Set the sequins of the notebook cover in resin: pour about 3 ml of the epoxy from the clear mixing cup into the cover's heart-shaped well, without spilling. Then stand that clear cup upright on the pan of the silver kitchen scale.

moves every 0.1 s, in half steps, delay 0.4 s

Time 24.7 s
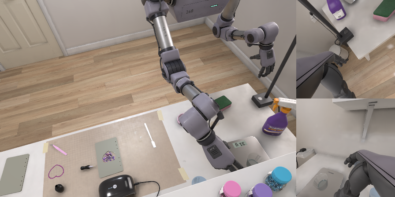C549 R564681325555582516527500404082t515498625i525595626m505595626r489540566l473538559e519657419 L638703468497589546468455583096t515512623i526395624m505394625r484394622l460398603e601679533

hold
hold
hold
hold
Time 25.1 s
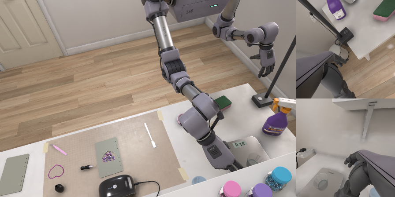C549 R564681325555582516527500404082t515498625i525595626m505595626r489540566l473538559e519657419 L638703468497588546468455583096t515512623i526395624m505394625r484394622l460398603e601679533

hold
hold
hold
hold
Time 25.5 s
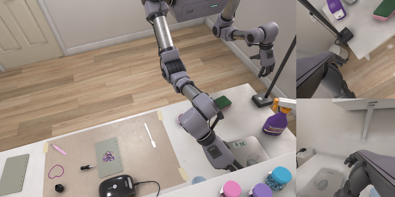C549 R564681325555582516527500404082t515498625i525595626m505595626r489540566l473538559e519657419 L638703468497588546468455583096t515512623i526395624m505394625r484394622l460398603e601679533

done
